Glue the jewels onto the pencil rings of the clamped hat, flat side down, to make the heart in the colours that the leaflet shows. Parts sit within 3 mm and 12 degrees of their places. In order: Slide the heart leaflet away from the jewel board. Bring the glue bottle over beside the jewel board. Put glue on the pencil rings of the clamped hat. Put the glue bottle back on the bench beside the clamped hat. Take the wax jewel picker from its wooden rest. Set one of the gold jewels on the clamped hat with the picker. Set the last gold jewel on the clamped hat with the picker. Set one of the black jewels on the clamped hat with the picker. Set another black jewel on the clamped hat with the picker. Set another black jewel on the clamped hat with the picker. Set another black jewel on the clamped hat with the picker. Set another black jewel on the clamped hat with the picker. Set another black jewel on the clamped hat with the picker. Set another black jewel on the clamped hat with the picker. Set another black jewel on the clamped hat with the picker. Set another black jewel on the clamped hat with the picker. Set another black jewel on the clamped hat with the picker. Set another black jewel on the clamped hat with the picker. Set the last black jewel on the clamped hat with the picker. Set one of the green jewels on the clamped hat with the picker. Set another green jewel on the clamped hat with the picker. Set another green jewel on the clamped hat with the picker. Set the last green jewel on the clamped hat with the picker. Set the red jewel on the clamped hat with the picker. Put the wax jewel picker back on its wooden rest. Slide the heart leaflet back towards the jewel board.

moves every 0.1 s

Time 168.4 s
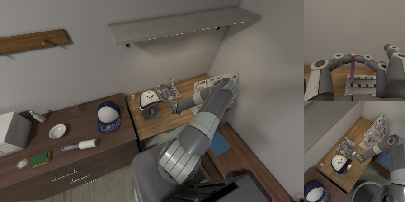C553 R523696443465501594594500535003t500483658i530594676m500509661r470595677e588610347

R501508500
R500509500
R500508499
hold
hold
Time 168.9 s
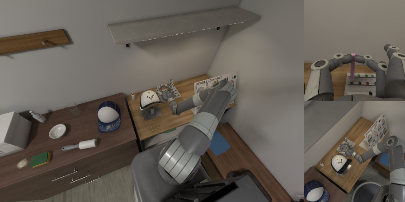C553 R524700442465501593593500535003t500483658i530594676m500509661r470595677e588614347

R500498500
R500495500
R500492500
R500492500
R499494500
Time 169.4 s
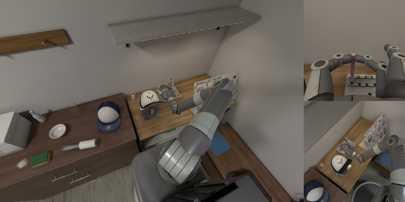C553 R524697442465501594594500535003t500483658i530594676m500509661r470595677e588611347

R500496500
hold
R500499500
hold
hold
R501486499501499501500
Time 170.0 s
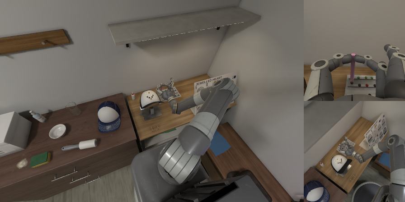C553 R524696442464501593593500536003t500483658i530594676m500509661r470595677e588610347

R502471497502498501500
R505456489504494503500
R506447481505490506500e513463478
R509446471506484510500e517467472
R508451463507479515500e521482470
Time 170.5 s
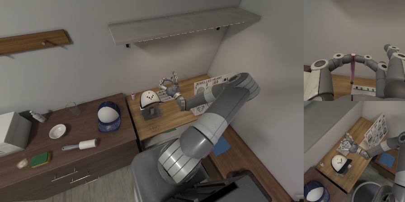C553 R527670432449488585585507552003t500483658i530594676m500509661r470595677e594594337

R507460459507477518500e522498473
R503467458506476519500
R497473457504477518500
R492478458503480516500
R489486466503486512500
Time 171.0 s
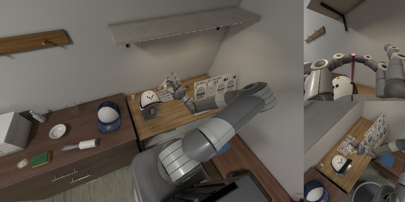C553 R525654409428463559554525580003t500483658i530594676m500509661r470595677e604595325

R489493477502491509500
R490499486501495505500
R492502492
R495502496501499500500
hold
